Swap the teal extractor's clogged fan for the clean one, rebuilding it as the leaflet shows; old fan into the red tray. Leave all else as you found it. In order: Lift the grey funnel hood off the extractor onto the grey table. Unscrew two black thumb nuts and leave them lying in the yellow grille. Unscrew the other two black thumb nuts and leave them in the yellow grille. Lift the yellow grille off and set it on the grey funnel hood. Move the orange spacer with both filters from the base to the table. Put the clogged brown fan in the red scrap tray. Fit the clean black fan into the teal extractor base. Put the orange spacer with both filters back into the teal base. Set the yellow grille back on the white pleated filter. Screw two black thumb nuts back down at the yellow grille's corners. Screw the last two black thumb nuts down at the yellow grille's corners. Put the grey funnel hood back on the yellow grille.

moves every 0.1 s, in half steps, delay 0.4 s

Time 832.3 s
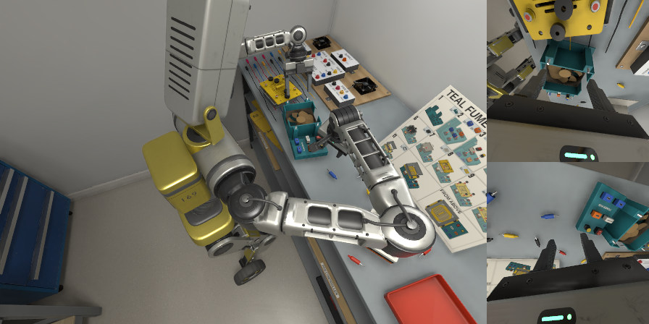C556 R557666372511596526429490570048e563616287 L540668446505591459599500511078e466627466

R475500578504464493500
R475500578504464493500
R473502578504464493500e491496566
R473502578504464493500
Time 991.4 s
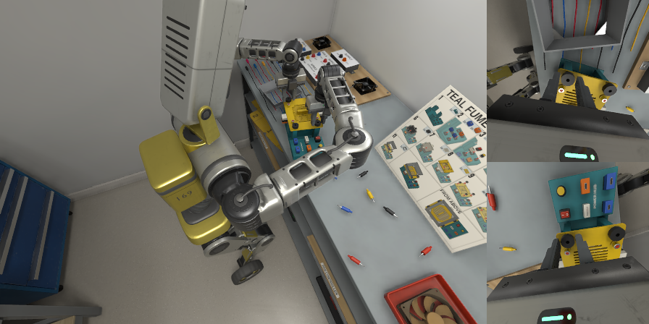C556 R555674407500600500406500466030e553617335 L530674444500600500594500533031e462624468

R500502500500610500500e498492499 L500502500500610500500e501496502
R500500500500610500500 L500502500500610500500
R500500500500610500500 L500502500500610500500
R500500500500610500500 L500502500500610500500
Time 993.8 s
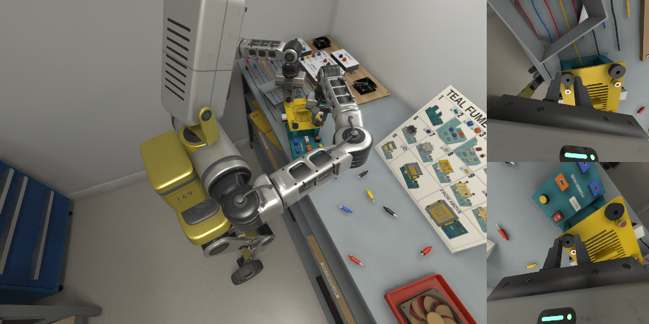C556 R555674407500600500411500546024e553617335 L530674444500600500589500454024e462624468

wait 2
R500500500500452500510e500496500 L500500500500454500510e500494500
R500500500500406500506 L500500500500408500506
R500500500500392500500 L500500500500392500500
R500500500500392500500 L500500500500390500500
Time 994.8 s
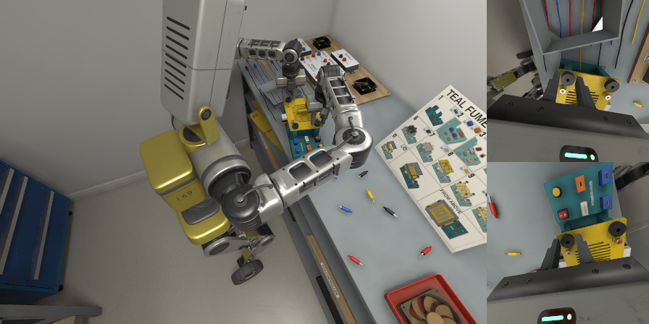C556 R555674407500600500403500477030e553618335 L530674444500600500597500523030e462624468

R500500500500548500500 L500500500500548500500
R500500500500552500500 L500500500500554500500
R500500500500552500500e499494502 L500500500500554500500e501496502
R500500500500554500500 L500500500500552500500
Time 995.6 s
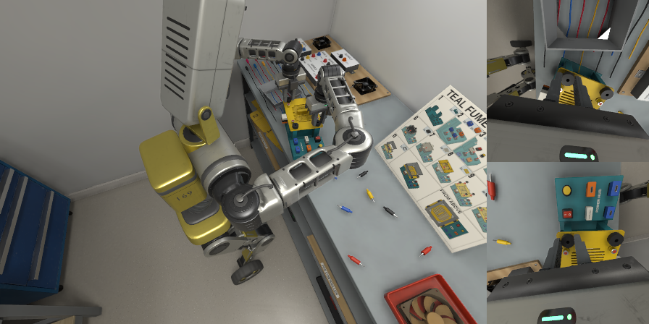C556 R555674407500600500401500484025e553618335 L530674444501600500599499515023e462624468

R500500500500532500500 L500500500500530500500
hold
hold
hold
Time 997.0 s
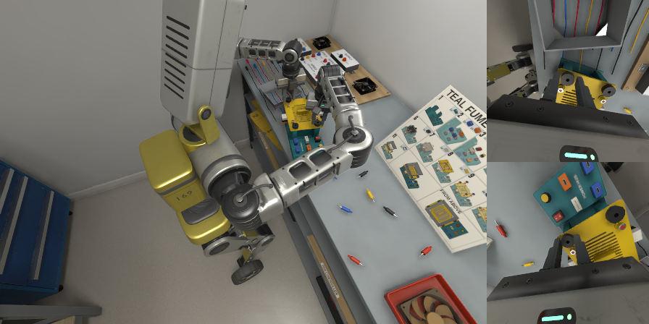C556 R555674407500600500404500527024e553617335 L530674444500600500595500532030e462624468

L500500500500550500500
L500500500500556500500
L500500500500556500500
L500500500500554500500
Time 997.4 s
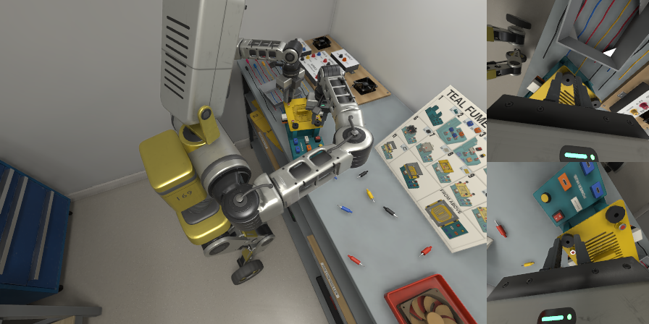C556 R555674407500600500404500527024e553617335 L530674444500600500585500553023e462624468

L500500500500554500500
L500500500500554500500
L500500500500556500500
L500500500500556500500e499494502
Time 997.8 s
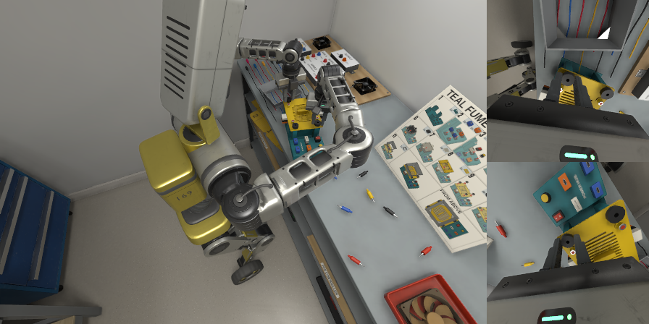C556 R555674407500600500404500527024e553617335 L530674444500600500599500514023e462624468

L500500500500556500500
L500500500500552500500
L500500500500534500500
L500500500500516500500
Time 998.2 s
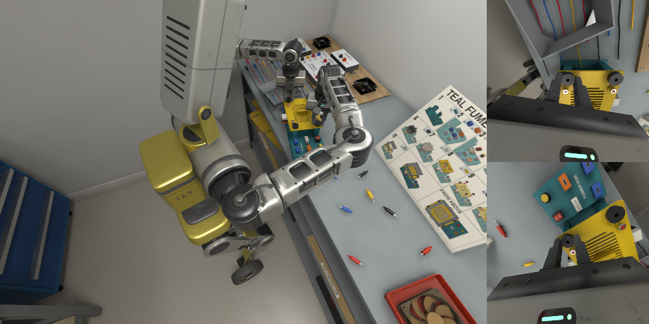C556 R555674407500600500404500527024e553617335 L530674444500600500596500473023e462624468

hold
hold
hold
hold
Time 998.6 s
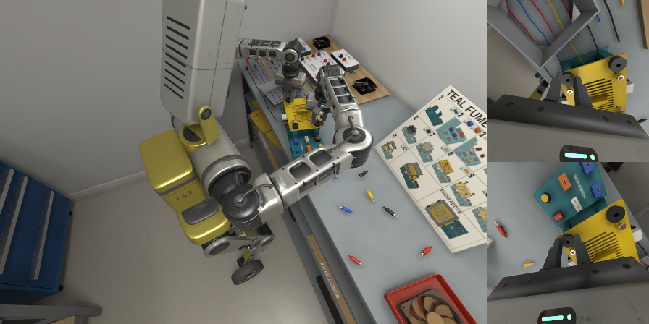C556 R555674407500600500404500527024e553617335 L530674444500600500587500451023e462624468

hold
R500500500500500500510 L500500500500502500510
R500500500500500500507 L500500500500502500508
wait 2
R500490500 L500488500
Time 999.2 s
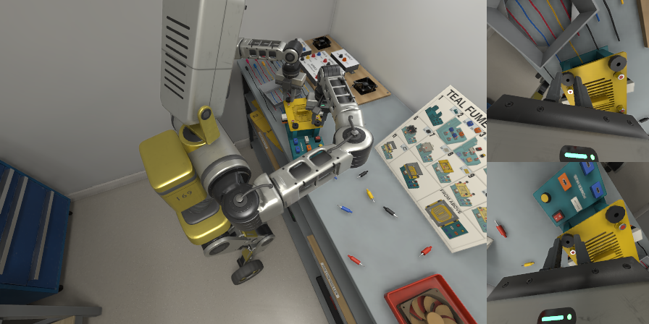C556 R555674407500600500404500527034e553617335 L530674444500600500587500451033e462624468

R500472500 L499466502
R493454494 L498460508500494500500
R483446485 L494474513498484501500
R473440476 L492488521495476505505
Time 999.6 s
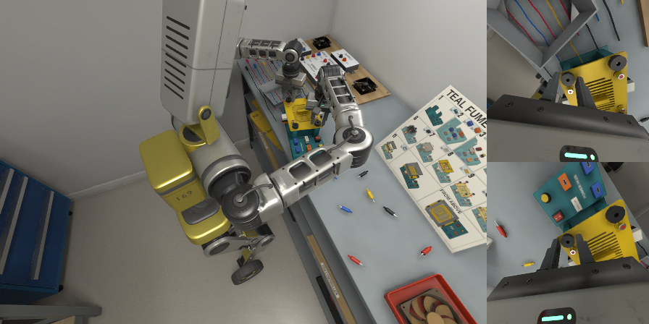C556 R555674407500600500404500527031e553617335 L530673444500600500587500450031e463623468

R463434467 L489496526494468507500
R462440465498502499469 L488498530494464507500
R468452471e499468479 L488500530494462507500
R480470482e499478489 L490500530495462505500e487494501
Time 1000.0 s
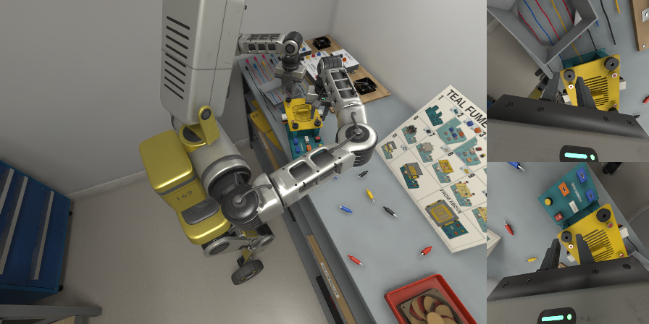C556 R552662404500600501404500527031e554611332 L529667447498600498591501460036e462621468

R491488494e500492494 L490500530495464505500
R498498499 L489500532494464507500
L487500532494464507500
L490500530496464507500
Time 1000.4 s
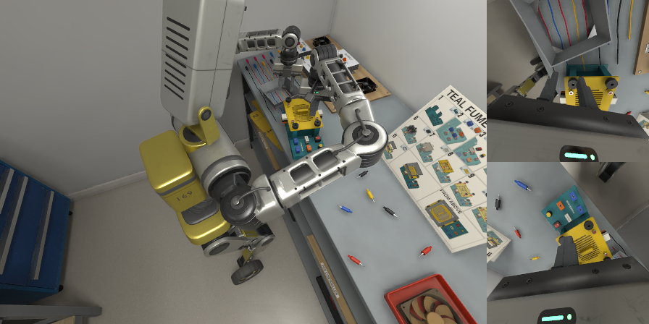C556 R545651398501600500404501528000e554605327 L527667454495600492599504487036e459621469

L490500530496462507500
L488500530494462507500
L488500530495464505500
L490500530495464505500
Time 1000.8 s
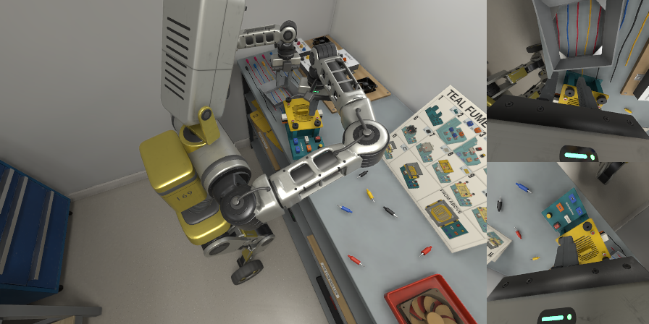C556 R545651398500600500404500528000e554604327 L525667461493599487599509515036e457621470

L492500531494464507500
L490498530494464507500
L490498530494462507500
L490498530494462507500
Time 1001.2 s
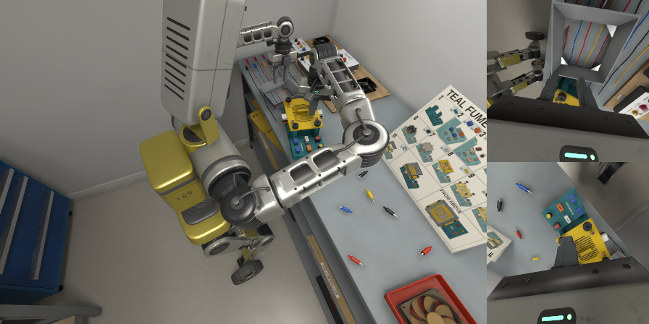C556 R545651398500600500404500528000e554604327 L522667468493598480590514541036e455622471

L492500531495464505500
Re501500498 L492500531495464505500e494494500
L490500530494464507500
L490498530496464507500
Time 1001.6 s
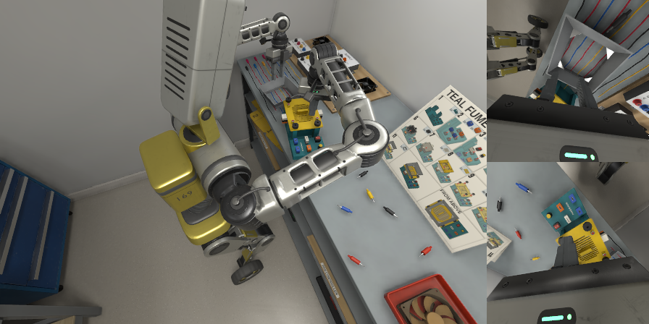C556 R545651398500600500404500528000e554604327 L520667474495596474573521564036e454622471

L492500531496464507500
L491500533494462507500
L492500531495462505500
L492500529495464505500
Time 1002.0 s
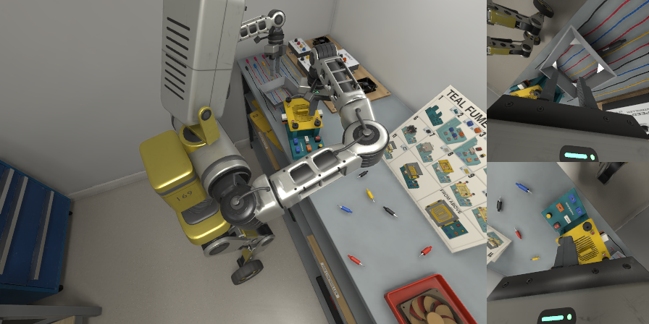C556 R545651398500600500404500528000e554604327 L518667481498595469552527581036e452622471

L493500527494464507500
L494500523494464507500
L497502518495464505500
L497508518495464505500
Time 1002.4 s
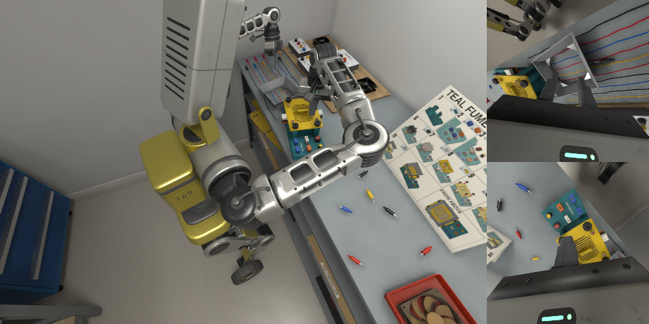C556 R545651398500600500404500528000e554604327 L516666488504594465526533591036e452622471

L494516521496466507500
L495526519496466507500
L498532514495464505500e489508503
L500536506495464505500
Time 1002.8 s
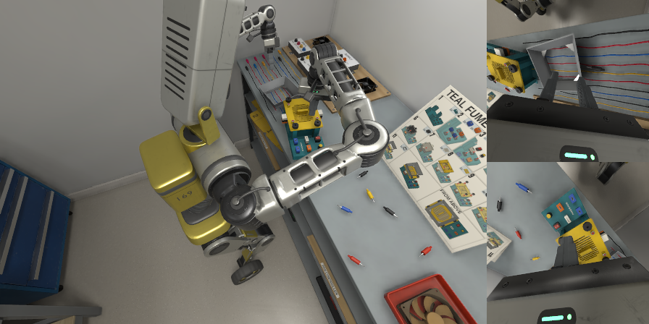C556 R545651398500600500404500528000e554604327 L515667493510592463498538593036e452623471

L502538501494466507500
L502528501495474505500
L500512500498488501500
hold
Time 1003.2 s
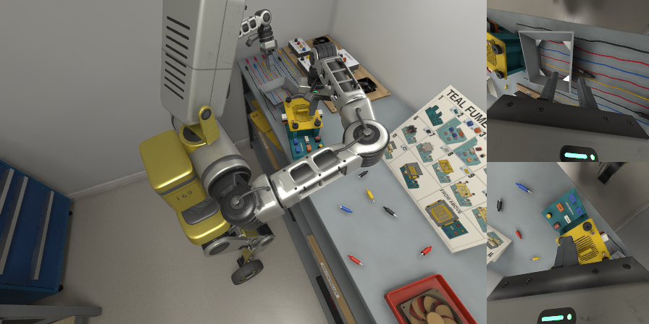C556 R545651398500600500404500528000e554604327 L515674496516591462471541587036e449625472

hold
hold
hold
hold
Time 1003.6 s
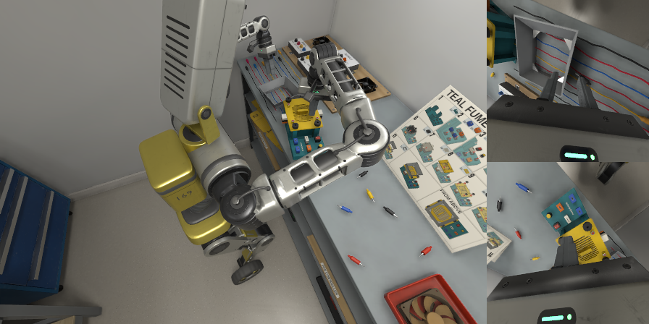C556 R545651398500600500404500528000e554604327 L515678496518591462461542582036e448627472

hold
L503516495
L506530487
L507538483
L507540483
L507540483
L506534485
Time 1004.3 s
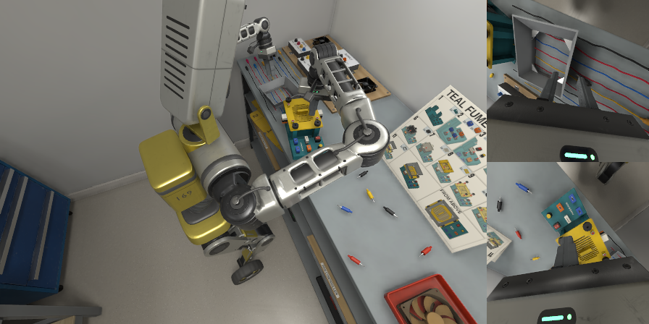C556 R545651398500600500404500528000e554604327 L515681494518591462461542582036e448628472

L503520490
hold
L500500500
L500500500500500500464
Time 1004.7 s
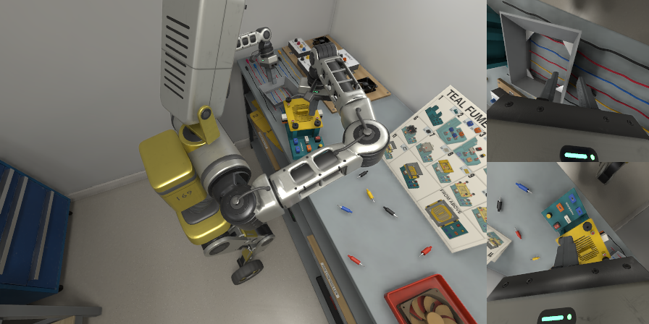C556 R545651398500600500404500528000e554604327 L517689491518591462461542582036e447632472

hold
hold
hold
L499502502502500501500
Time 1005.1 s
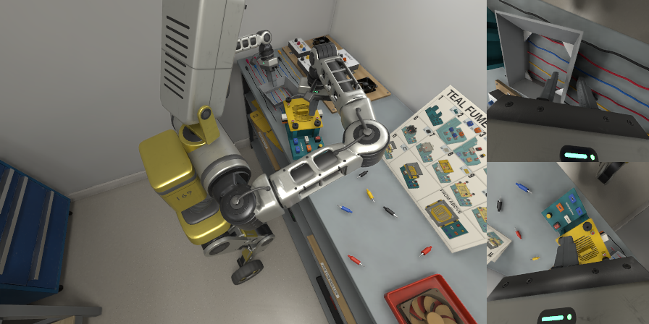C556 R545651398500600500404500528000e554604327 L517690490518591462461542582018e447632472

hold
hold
L499478502
L500452500
L502422499e497462505
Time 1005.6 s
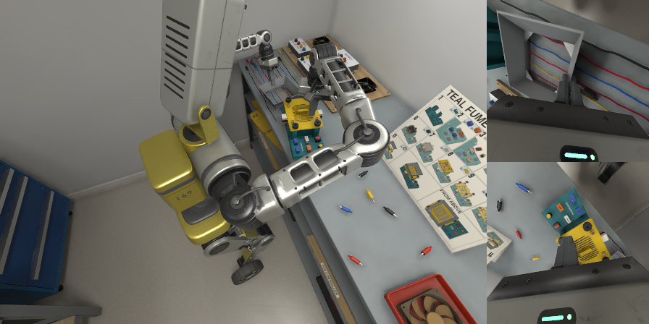C556 R545651398500600500404500528000e554604327 L517690490518591462461543581002e447632472

L502404499
L504398493
L509408482
L525440453498510499500
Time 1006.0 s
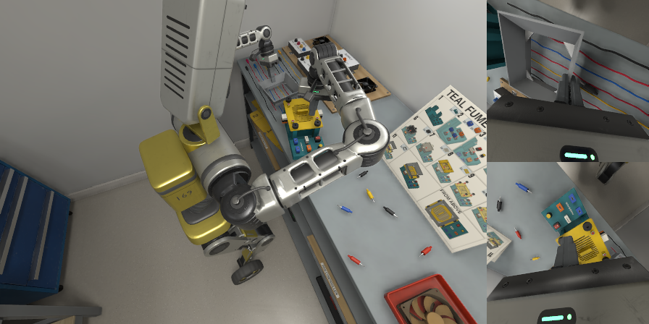C556 R545651398500600500404500528000e554605327 L517681490518591463460541582002e446628472

L541472424498520499500
L547490411498522499500
L547496409498522499500
L545500409496520499500e536496491
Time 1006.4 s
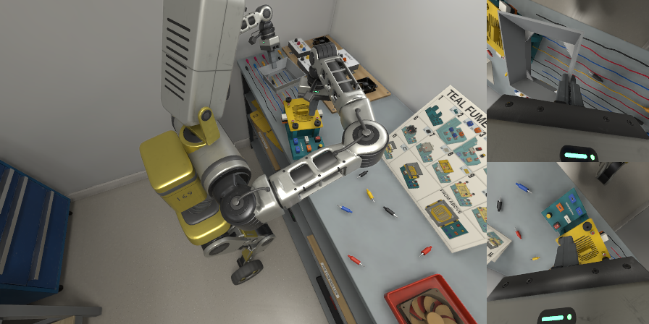C556 R544651398500600500404500528000e554605328 L519662485517591462463541583002e447621472

L547500409496520499500
L547500411498520499500
L546500413498520499500
L538500427498518499500
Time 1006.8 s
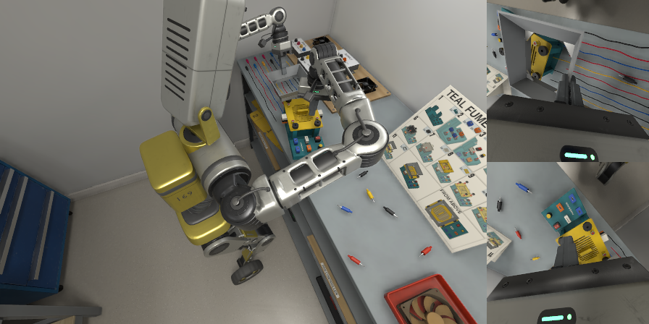C556 R545651398500600500404500528000e554604327 L530661465510591459477542588002e455621471

L528502443498514499500
L518510465498508499500
L509516484
L503512497
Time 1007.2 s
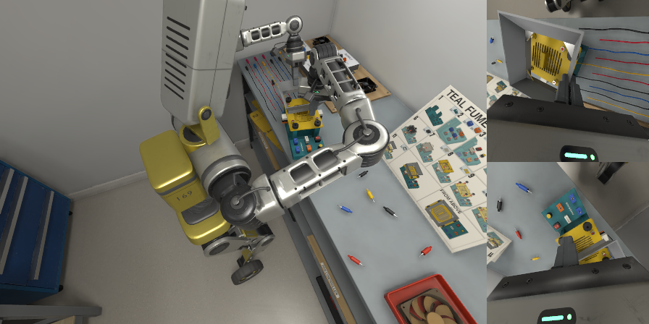C556 R545651398500600500404500528000e554604327 L539661447504590457491543590002e466622467

L500504500
Le500494500
hold
hold
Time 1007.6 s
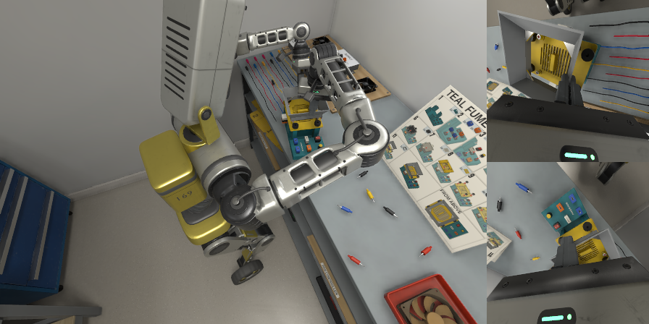C556 R545651398500600500404500528000e554604327 L542663442503590456494544590002e469623465

hold
hold
hold
R498508514 L499506502
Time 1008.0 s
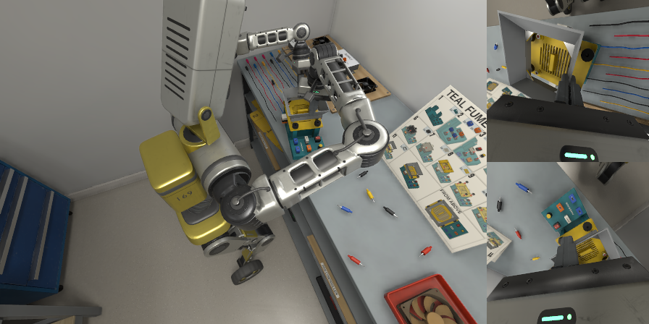C556 R545651398500600500404500528000e554604327 L542663442503590457494544590002e468622465

R499516529 L499514502
R497524534 L499518502
R498524532 L500516500
R498524522 L500516500
R499526512 L500516500
R499526504
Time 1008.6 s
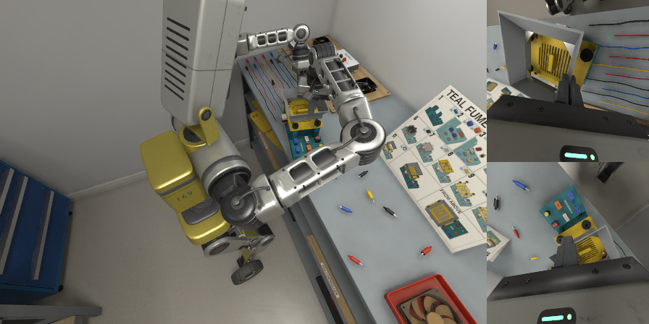C556 R544653402500600500404500528000e552606332 L542665442503590457494544590002e468623465

R500524500
R501514498
R500504500
hold
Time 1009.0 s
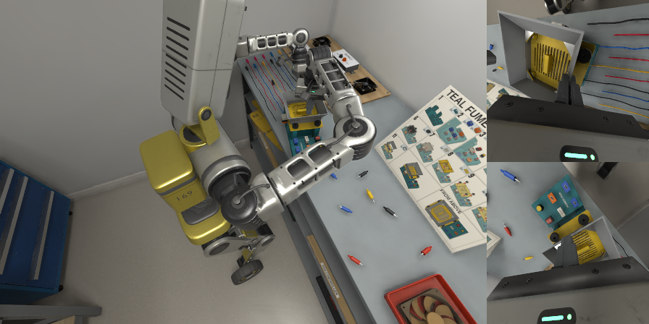C556 R544659407500600500404500528000e552609335 L542669442503590456494544590002e468625465

hold
hold
hold
hold
R500506500 L500500500
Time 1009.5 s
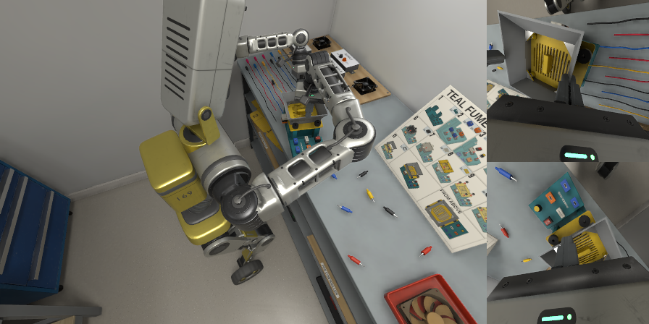C556 R544662407500600500404500528000e552610335 L542669442503590456494544590002e468625465

R500514500
R502514501 L500502500
R502512501
R502514501
R500518500 L500504500
R500522500 L500506500
R502524501 L500510500
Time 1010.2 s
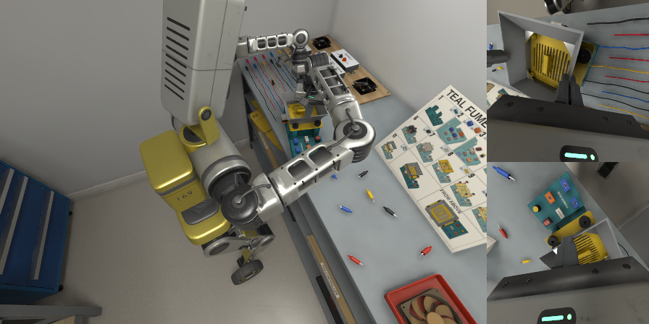C556 R544663407500600500404500528000e552611335 L542669442503590457494544590002e468625465

R502524501 L500514500
L500518500
R502518501 L500522500
R502510501e499500502 L500524500
